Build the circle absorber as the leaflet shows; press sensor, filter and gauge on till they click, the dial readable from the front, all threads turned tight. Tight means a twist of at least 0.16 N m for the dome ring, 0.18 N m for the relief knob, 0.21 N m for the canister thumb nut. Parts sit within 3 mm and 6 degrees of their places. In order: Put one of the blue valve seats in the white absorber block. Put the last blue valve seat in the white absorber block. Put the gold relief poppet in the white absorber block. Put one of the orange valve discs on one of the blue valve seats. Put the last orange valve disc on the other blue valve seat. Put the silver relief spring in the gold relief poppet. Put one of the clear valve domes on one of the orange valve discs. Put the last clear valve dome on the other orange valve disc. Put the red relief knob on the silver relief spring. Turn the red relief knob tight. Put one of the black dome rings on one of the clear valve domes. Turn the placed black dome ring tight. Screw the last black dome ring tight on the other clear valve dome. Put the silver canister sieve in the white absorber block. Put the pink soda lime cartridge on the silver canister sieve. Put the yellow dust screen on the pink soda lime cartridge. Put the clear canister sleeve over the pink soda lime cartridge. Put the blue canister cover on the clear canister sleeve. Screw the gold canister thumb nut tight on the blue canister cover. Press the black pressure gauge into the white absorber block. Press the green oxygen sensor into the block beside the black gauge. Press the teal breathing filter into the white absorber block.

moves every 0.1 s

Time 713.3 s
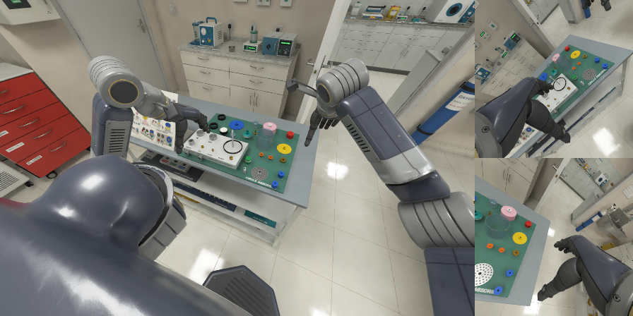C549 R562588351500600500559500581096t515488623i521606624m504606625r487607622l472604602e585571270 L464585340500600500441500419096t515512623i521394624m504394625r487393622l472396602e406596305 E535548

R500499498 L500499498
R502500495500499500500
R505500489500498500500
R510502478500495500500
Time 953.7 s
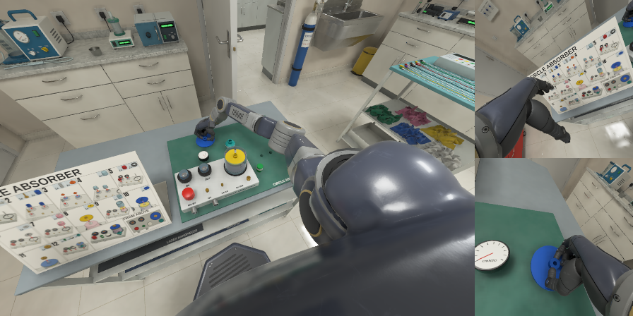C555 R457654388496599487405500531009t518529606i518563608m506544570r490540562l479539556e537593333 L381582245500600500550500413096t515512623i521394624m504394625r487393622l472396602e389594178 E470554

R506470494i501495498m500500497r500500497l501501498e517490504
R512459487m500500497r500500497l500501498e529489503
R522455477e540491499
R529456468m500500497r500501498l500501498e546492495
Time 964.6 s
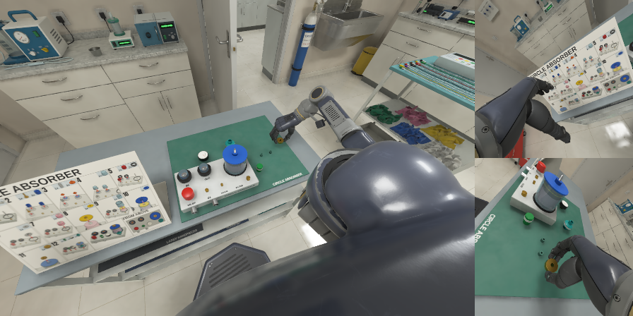C555 R547639373500600501401500488026t515526624i524567626m506567625r491540558l479541553e591591306 L381582245500600500550500413096t515512623i521394624m504394625r487393622l472396602e388594178 E470554

R456470473500476500500t501512497l500501498e494491514
R454471471499474500500e491490517
R453472470499474500500r500501499e487489521
R454472470500474500500e483489523
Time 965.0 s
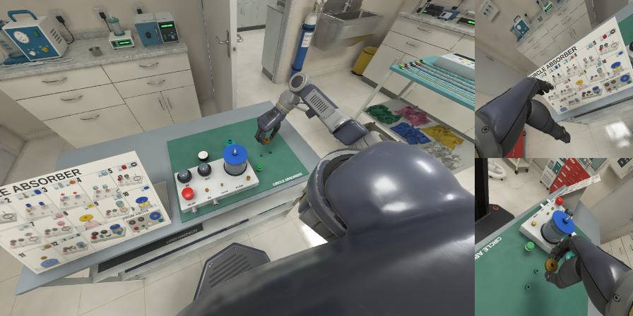C555 R529627362500600500410500456025t515526624i524567626m506567625r490541557l478542551e588586314 L381582245500600500550500413096t515512623i521394624m504394625r487393622l472396602e388594178 E470554

R454472470500474501500e479487526
R454472471499475501500r500502499e474487528
R457474473499476500500e472485527
R461477475500478500500e474476525
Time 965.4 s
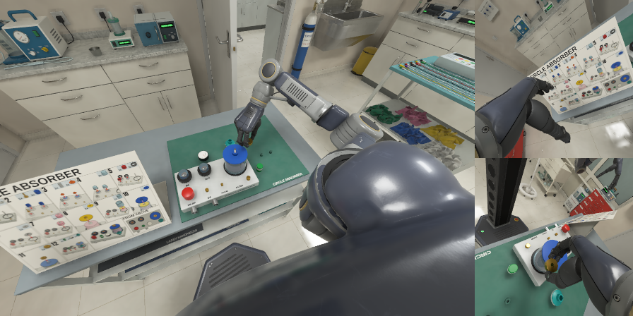C555 R507614349500600500437500422025t515527624i524567626m506567625r490543556l478542551e577580325 L381582245500600500550500413096t515512623i521394624m504394625r487393622l472396602e388594178 E470554

R469484479500483500500e478479519
R478492485499488501500e481489513
R488501491499493501500e487499507
R495506496500497500500
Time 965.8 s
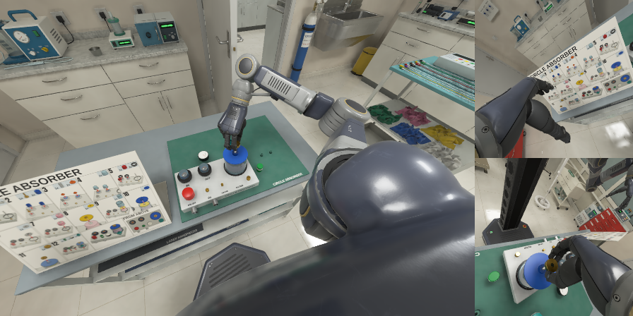C555 R496610342500600500453500412025t515527624i524567626m506567625r490543556l478542551e570574332 L381582245500600500550500413096t515512623i521394624m504394625r487393622l472396602e388594178 E470554

R499506499
R500504499500500501500
hold
hold
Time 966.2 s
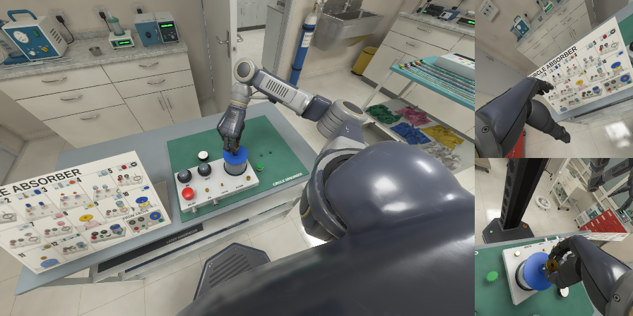C555 R495612342500600500454500411025t515527624i524567626m506567625r490543556l478542551e569576331 L381582245500600500550500413096t515512623i521394624m504394625r487393622l472396602e388594178 E470554

hold
R501500500498500499500
R501501501497500497500
R501502501497500497500
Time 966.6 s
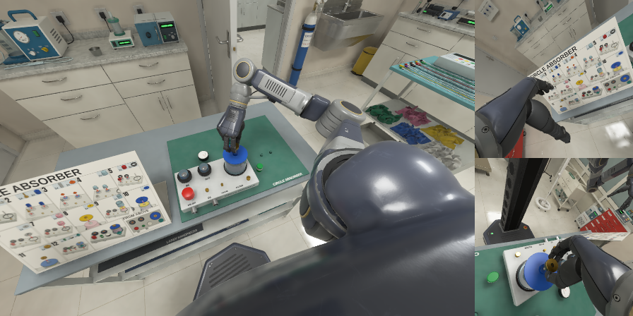C555 R496612342501600498454499411025t515527624i524567626m506567625r490543556l478542551e568576332 L381582245500600500550500413096t515512623i521394624m504394625r487393622l472396602e388594178 E470554

R501503500
R501503499
R501502499
R501502499
